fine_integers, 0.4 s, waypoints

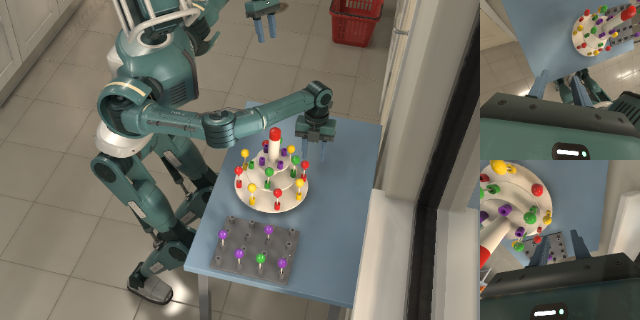R 561 -60 215, 8 -14 -99, 99 12 7, 41. L 295 259 353, 31 -29 -91, -42 -90 15, 44. Base. Camera 821 -1385 1577, -24 65 -72, 93 36 2
56088,-5990,21484,19829,22269,-778,4053,29453,25900,35318,28027,-5748,5438,4408,0,0,0

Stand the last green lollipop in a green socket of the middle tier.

55819,-20015,17864,13792,26655,194,4053,29443,25877,35322,28031,-5750,5432,4408,0,0,0
